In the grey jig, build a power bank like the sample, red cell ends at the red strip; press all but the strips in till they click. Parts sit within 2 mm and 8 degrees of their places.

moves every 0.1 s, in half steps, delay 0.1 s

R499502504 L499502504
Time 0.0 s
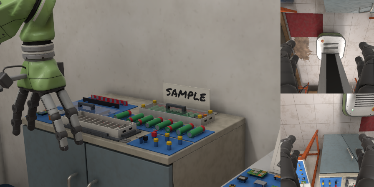C514 R452571459500600500423500564126t518426647i518574647m482574647r482426647e378528474 L380571573501600500577500436126t518574647i518426647m482426647r482574647e313527542

hold
L501504504
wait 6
R502502509 L501504506500498500500t500499500i500501500m500501500r500499500
R511502523t500506500i500494500m500494500r500506500 L503508519500488500500t500494500i500506500m500506500r500494500
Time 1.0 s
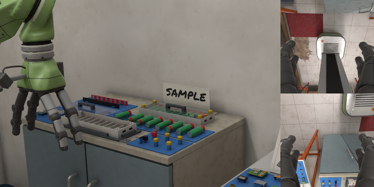C514 R452571459500600500423500564126t518426647i518574647m482574647r482426647e378528474 L380571573500600500577500436126t518574647i518426647m482426647r482574647e313527542

R523502541t500512500i500489500m500489500r500511500 L506512534500478500500t500488500i500512500m500512500r500488500
R541502568t500511500i500489500m500489500r500511500 L510518552498464500500t500489500i500512500m500512500r500488500
R554502591t500509499i500489499m500489499r500511499 L512522567498454500500t500491500i500511500m500511500r500489500
R554504608t500506500i500489500m500489500r500511500 L514526578500446500500t500494500i500511500m500511500r500489500
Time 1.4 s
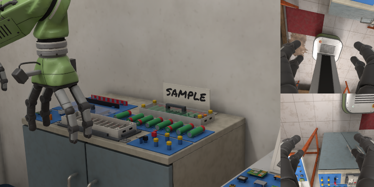C514 R459571469500600500423500564109t518438647i518562647m482562647r482438647e383529474 L381573581501600500589499454107t518562647i518438647m482438647r482562647e316528544

R545504618t500505500i500489500m500489500r500511500 L514528584502440500500t500495500i500511500m500511500r500489500
R525504624t500506500i500488500m500488500r500512500 L515528588502436500500t500495500i500511500m500511500r500489500
R506506627t500507500i500489500m500489500r500511500 L514528592500434500500t500493500i500511498m500511498r500489498
R486508626t500508500i500489500m500489500r500511500 L514528592500432498500t500492500i500511493m500511493r500489493
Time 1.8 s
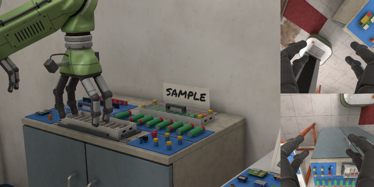C514 R467572495500600499423500564088t518445647i518549647m482549647r482451647e395530477 L384579600500600499600500498088t518555647i518451647m482451647r482549647e325531553

R470508624t500508500i500488500m500488500r500512500 L514530592502432499500t500491500i500512488m500512488r500488488
R456510619t500508500i500488500m500488500r500512500 L515530590502434500500t500491498i500512486m500512486r500488486
R449512615t500509500i500488500m500488500r500512500 L516528586502438500500t500491494i500511490m500511490r500489490
R449512609t500509500i500488500m500488500r500512500 L514526578502444499500t500491491i500511495m500511495r500489495
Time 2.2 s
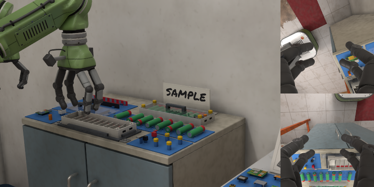C514 R459573521501600499423501564064t518455647i518535647m482535647r482465647e397533484 L387584619500600499588501547060t518544646i518467634m482467634r482533634e333532566

R453512600t500511500i500488500m500488500r500512500 L512524569502452499500t500491487i500510498m500510498r500490498
R463510575t500512500i500487500m500487500r500513500 L509520554502462499500t500489489i500511499m500511499r500488499
R475508550t500512500i500494500m500494500r500506500 L509514539502472499500t500491493i500511500m500511500r500489500
R488506526t500512500i500495500m500495500r500505500 L505510522502486500500t500492497i500505500m500505500r500495500
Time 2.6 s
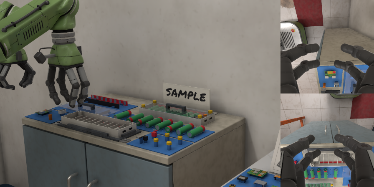C514 R450575540501600499423501564037t518469647i518521647m482521647r482479647e398535490 L389588632500600499568500574035t518531632i518479630m482479630r482520630e338529576

Rt500509500 Lt500493499i500505500m500505500r500496500
Rt500506498i500487496m500487496r500513496 Lt500490500i500502500m500502500
Rt500502500i500499500m500499500r500501500 Lt500497500
Rt500504499i500496498m500496498r500504498 Lt500496498i500508496m500508496r500492496
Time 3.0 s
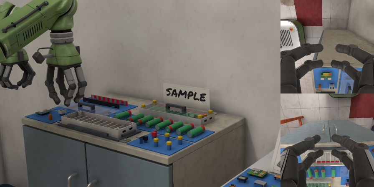C514 R449575541500600500423500564018t518480646i518514645m482514645r482486645e398535491 L389588633500600500565500576019t518521631i518485631m482485631r482515631e339529578

Rt500511497i500488495m500488495r500512495 Lt500498500i500501500m500501500r500499500
R501504506t500502501i500503501m500503501r500497501 Lt500494500
R502506509t500499501 Lt500495499i500503499m500503499r500496499
Lt500491495i500512493m500512493r500488493
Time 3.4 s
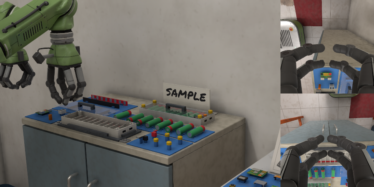C514 R449575542500600500423500564009t518485645i518510644m482510644r482490644e398535492 L389588633500600500565500576013t518516630i518487630m482487630r482513630e339529578

Lt500499501i500498501m500498501r500502501
Lt500501502
hold
hold
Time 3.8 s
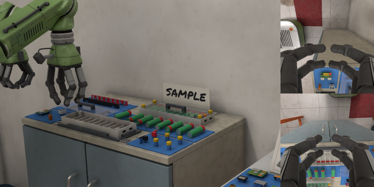C514 R449575542500600500423500564019t518483646i518517647m482517647r482483647e398536492 L389588633500600500565500576010t518514630i518488630m482488630r482512630e339529578

B504495500
B511487501
B519477501
B526469501
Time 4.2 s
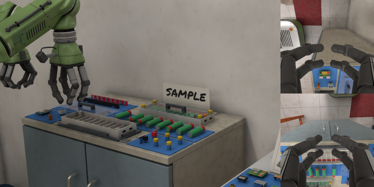C514 R452574542501600500423500564019t518483646i518517647m482517647r482483647e401536492 L392588633501600500565499576012t518514630i518486631m482486631r482514631e343529578

R512510503500502502500 B533462502
B538458503
R500498492500500500500 B540454503
B541452502
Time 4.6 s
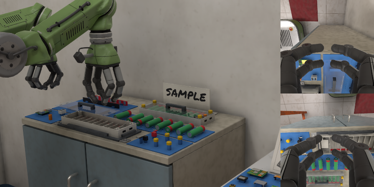C514 R477576546500600499423500564019t518483646i518517647m482517647r482483647e422536491 L417590637500600499564501577012t518514630i518486631m482486631r482514631e363529577

B540451502
B538453501
B535458501
B531464502
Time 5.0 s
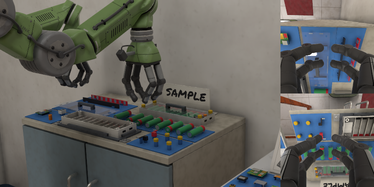C514 R504576543500600500423500564019t518483646i518517647m482517647r482483647e449536491 L443588634500600501564500577012t518514630i518486631m482486631r482514631e389530576

B525471502
B518479501
B510489500
hold
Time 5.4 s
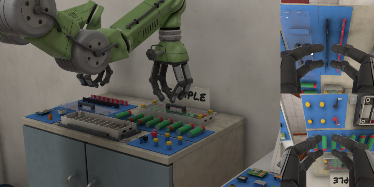C514 R519576546500600500423500563019t518483646i518517647m482517647r482483647e466536492 L458589636499600500564500577012t518514630i518486631m482486631r482514631e406530576

hold
hold
hold
hold
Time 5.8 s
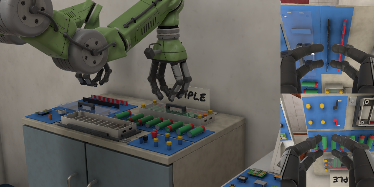C514 R518575545501600500423501563019t518483646i518517647m482517647r482483647e467536492 L456589636500600500564500577012t518514630i518486631m482486631r482514631e407530576

hold
R500500498
hold
hold
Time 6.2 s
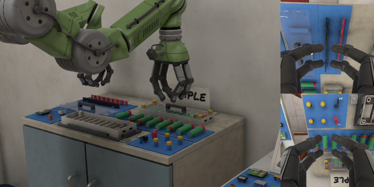C514 R519576545500600500423500563019t518483646i518517647m482517647r482483647e467536492 L458589636500600500564500577012t518514630i518486631m482486631r482514631e408530577

hold
L506516491
L514534485
L514538483
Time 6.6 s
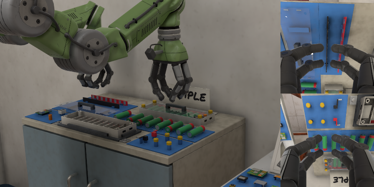C514 R518576545500600500423500563019t518483646i518517647m482517647r482483647e467536492 L458592635500600500564500577012t518514630i518486631m482486631r482514631e408530576

L512532486
L504528491500500498500
L499526494
L497524497
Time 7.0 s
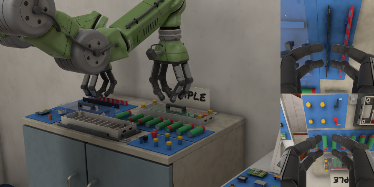C514 R519576545500600500423500563019t518483646i518517647m482517647r482483647e467536492 L461599632500600500564500577012t518514630i518486631m482486631r482514631e409532575

L498520500
L498512500
hold
hold
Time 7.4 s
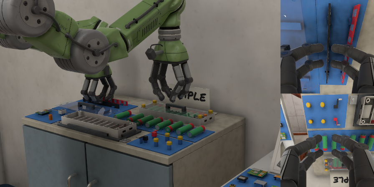C514 R519576545500600500423500563019t518483646i518517647m482517647r482483647e467536492 L461603632500600500564500577012t518514630i518486631m482486631r482514631e409533575

hold
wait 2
L499496498
hold
hold
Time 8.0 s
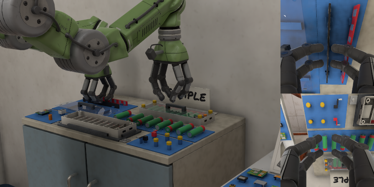C514 R519576545500600500423500563019t518483646i518517647m482517647r482483647e467536492 L461602632500600500564500577012t518514630i518486631m482486631r482514631e409533575

hold
Lt500494500i500505500m500505500r500495500
hold
Li500505500m500505500r500495500
Lt500496500i500505500m500505500r500495500
Lt500497500i500505500m500505500r500495500
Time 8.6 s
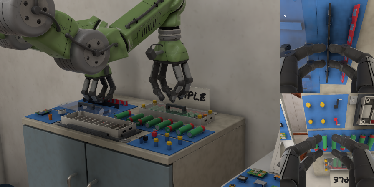C514 R519576545500600500423500563019t518483646i518517647m482517647r482483647e467536492 L461602632500600500564500577003t518509630i518490631m482490631r482510631e409533575

Lt500497500i500505500m500505500r500495500
L498488500t500500499i500503498m500503498r500498498
L497470497t500498498i500505496m500505496r500495496
L497456479t500498497i500505495m500506495r500494495
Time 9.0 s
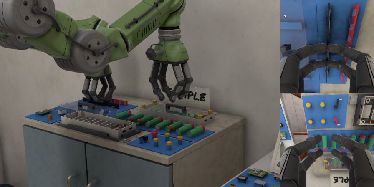C514 R519576545500600500423500563019t518483646i518517647m482517647r482483647e467536492 L460601632500600500564500577000t518507631i518493632m482493632r482507632e409533575

L497454444i500506496
L495464410t500496497r500492495
L495482387i500507495m500507495
L494496375t500495497i500508495m500508495r500491494
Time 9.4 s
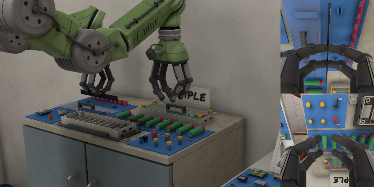C514 R519576546500600500423500563019t518483646i518517647m482517647r482483647e467536492 L460593622501600501564499577000t518507630i518493630m482493631r482507631e404535567

L494502373i500509494m500509494r500490493
L496502373i500510494m500510494r500489493
L494502375t500494496i500511493m500511493r500488492
L493502377t500493496
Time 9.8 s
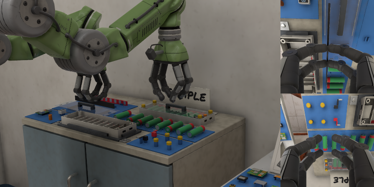C514 R518576545500600500423500563019t518483646i518517647m482517647r482483647e467536492 L459592595501600501564499577000t518507630i518493630m482493631r482507631e395541551

L494500383
L495504404
L497514437
L497516468
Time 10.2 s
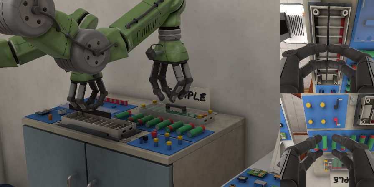C514 R518576545500600500423500563019t518483646i518517647m482517647r482483647e467536492 L458592570500600501564499577000t518507630i518493630m482493631r482507631e387543543

L499508487
hold
hold
hold
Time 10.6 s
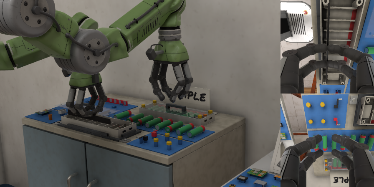C514 R519576545500600500423500563019t518483646i518517647m482517647r482483647e467536492 L459595566500600500564500577000t518507630i518493630m482493631r482507631e386544542

L493506494
L490514491
L490514489
L490510491
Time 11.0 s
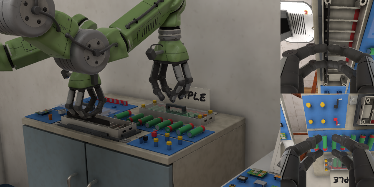C514 R519576545500600500423500563019t518483646i518517647m482517647r482483647e467536492 L458596565500600500564500577000t518507630i518493630m482493631r482507631e385545541

L493508494
L495508495
L499508496
L499506496
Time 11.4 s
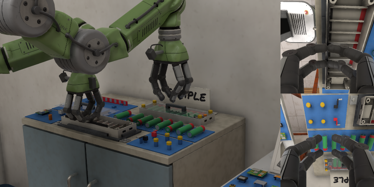C514 R519576545500600500423500563019t518483646i518517647m482517647r482483647e467536492 L457598564500600500564500577000t518507630i518493630m482493631r482507631e384545541

L499504498
hold
hold
hold
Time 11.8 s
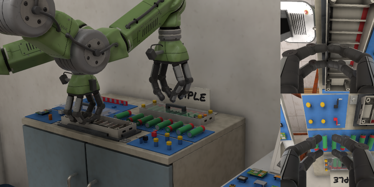C514 R519576545500600500423500563019t518483646i518517647m482517647r482483647e467536492 L457600564500600500564500577000t518507630i518493630m482493631r482507631e384546541

L499498498t500497498i500506497m500506497r500493496
L499496498t500499500i500501500m500501500r500499500
L499494498t500501500i500499500m500499500r500501500
L496490499t500502500i500498500m500498500r500502500
L498478501t500504500i500495500m500495500r500504500
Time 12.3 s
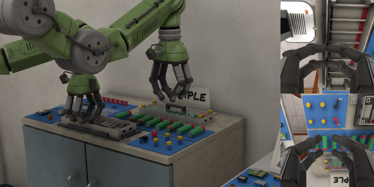C514 R519576545500600500423500563019t518483646i518517647m482517647r482483647e467536492 L457599564500600500564500577000t518507631i518493631m482493631r482508631e384545541

L500466510t500506500i500493500m500493500r500506500
L505474547
L512490585
L515498607
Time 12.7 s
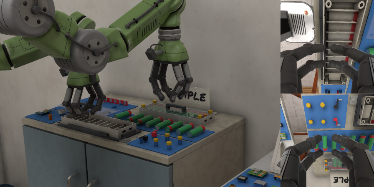C514 R518576545500600500423500563019t518483646i518517647m482517647r482483647e467536492 L457594568500600500564500577010t518513630i518487631m482487631r482513631e386544542

L515500615
L517498617
L515498615
L515498615
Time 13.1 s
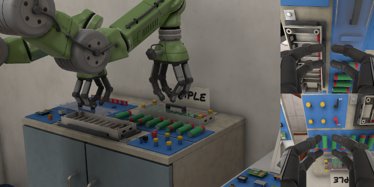C514 R519576545500600500423500563019t518483646i518517647m482517647r482483647e467536492 L461594593500600499564501577012t518514630i518486631m482486631r482514631e397541552

L515498617
L515496617
L515498615
L515498609
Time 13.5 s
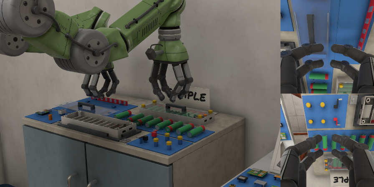C514 R519576545500600500423500563019t518483646i518517647m482517647r482483647e467536492 L464594618500600499564501577012t518514630i518486631m482486631r482514631e407535567

L514500596
L509510566
L502518533
L500514510
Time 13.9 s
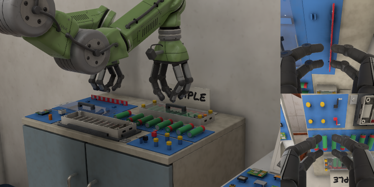C514 R519576546500600500423500563019t518483646i518517647m482517647r482483647e467536492 L467595639500600499564501577012t518514630i518486631m482486631r482514631e415525582

hold
hold
hold
hold
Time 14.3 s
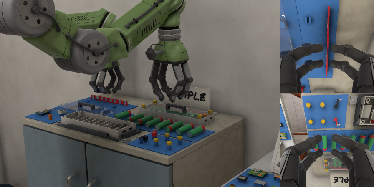C514 R518576545500600500423500563019t518483646i518517647m482517647r482483647e467536492 L467597641500600500564500577012t518514630i518486631m482486631r482514631e416525583

hold
L500508498
L500516498
L499518498
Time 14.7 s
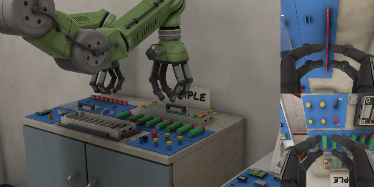C514 R519576545500600500423500563019t518483646i518517647m482517647r482483647e467536492 L468598641500600500564500577012t518514630i518486631m482486631r482514631e416525583

L499518498
L498514500
L498508500
L499502498
